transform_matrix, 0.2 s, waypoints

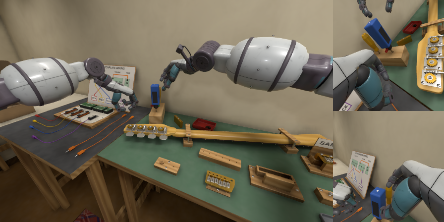R 923 2 241, 18 59 -79, 96 7 28, 58, tips 21 19 153, 30 97 155, 6 98 155. L 904 202 98, 1 -1 -100, -56 83 -1, 2, tips 24 -42 133, 27 -75 135, 9 -54 93. Base. Head -1 26. Camera 273 -1 399, 90 -1 -44, -1 -100 0
right matrix: -0.217 0.959 0.184 0.923 0.807 0.071 0.586 0.002 0.549 0.276 -0.789 0.241; gripper: 0.058; thumb: 0.021 0.019 0.153; index: 0.030 0.097 0.155; middle: 0.006 0.098 0.155
left matrix: -0.826 -0.563 0.008 0.904 -0.564 0.826 -0.008 0.202 -0.002 -0.011 -1.000 0.098; gripper: 0.002; thumb: 0.024 -0.042 0.133; index: 0.027 -0.075 0.135; middle: 0.009 -0.054 0.093
base: 0.000 0.000 0.000
head: -0.013 0.451

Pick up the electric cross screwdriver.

right matrix: -0.346 0.929 0.129 0.925 0.804 0.223 0.552 0.007 0.484 0.295 -0.824 0.246; gripper: 0.060; thumb: 0.021 0.018 0.153; index: 0.030 0.098 0.155; middle: 0.006 0.097 0.155
left matrix: -0.826 -0.564 0.008 0.904 -0.564 0.826 -0.008 0.202 -0.002 -0.011 -1.000 0.098; index: 0.026 -0.074 0.135
head: -0.010 0.451
